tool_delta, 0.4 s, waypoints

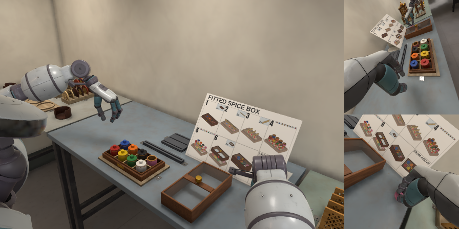R 303 681 729, 1 100 0, 44 0 90, 3, tips 22 45 153, 33 67 155, 9 70 154. L -298 567 1157, 0 100 0, -98 0 20, 25, tips 21 -35 153, 30 -80 155, 6 -80 155. Base. Camera 1511, 0 43 90, 100 -1 0

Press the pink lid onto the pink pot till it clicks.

R507500464501501499497t501512496i499493498m500493497 L500500500500500499499t500500500i500499500m500500500 B500500500
